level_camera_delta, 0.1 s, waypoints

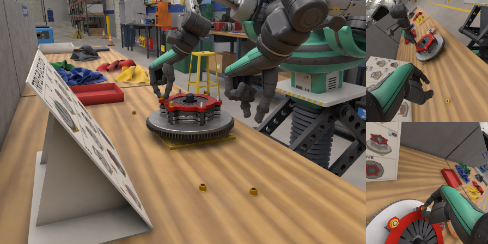R -61 223 905, 2 100 0, -89 1 46, 0, tips 16 36 124, 16 59 125, 7 44 69, -10 40 61, -21 39 55. L 132 181 574, 0 100 1, 47 1 -88, 8, tips 15 -30 124, 15 -63 125, 6 -43 73, -10 -40 65, -21 -39 59. Base. Camera 342, 0 32 95, 100 1 0

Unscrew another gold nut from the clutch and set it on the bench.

R498498500498406500499t501515495i502487495m500500497r500500497l500500499 L498501519500533500501t500501500i499499500m500500500r500500500l500500500 B501500500
